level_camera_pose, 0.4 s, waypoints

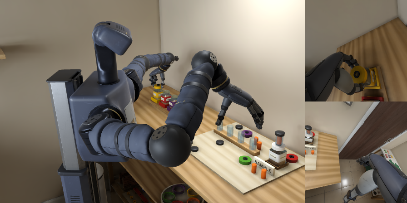R 238 468 917, 0 100 0, 99 0 -12, 96, tips 15 -12 123, 21 106 124, 4 106 125, -13 107 122, -28 104 102. L -4 730 2009, 0 100 0, 76 0 -65, 47, tips 14 -14 124, 24 -76 125, 6 -76 125, -10 -42 56, -22 -42 51. Base. Camera 857, -2 39 92, 100 5 0
R559617479500600500599500488096t500500500i500500500m500500500r500500500l500500500 L499683752500600500576500435047t500500500i500500500m500500500r500500500l500500500 B500500500

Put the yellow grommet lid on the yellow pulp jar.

L499685752500600500576500435032t502470494i498515497m500515496r500501501l501500501
